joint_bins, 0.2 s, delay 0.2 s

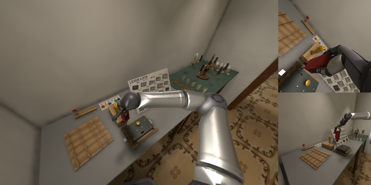R joints 100 39 86 120 65 69 -118, 462 22 1065, 1 -1 -100, 91 42 1, 36, tips 8 14 104, 18 61 105, 4 63 105, -10 64 102. Torso joints 833. Base. Camera 132 -15 1512, 72 -13 -68, -17 -98 0

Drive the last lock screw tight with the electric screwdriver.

129 128 128 128 129 128 127 65 128 128 128 128 128 128 128 128 128 128 128 128 128 128 128 128
